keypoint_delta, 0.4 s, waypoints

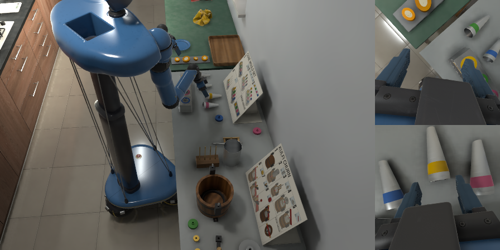R 123 1523 1650, 39 92 7, 17 0 -99, 63. L -93 1360 1897, 31 91 29, 69 0 -72, 94. Base. Camera 1587, 0 75 66, 100 0 0

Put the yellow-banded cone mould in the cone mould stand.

R510545498513492505517493506 L500500500 B500500500
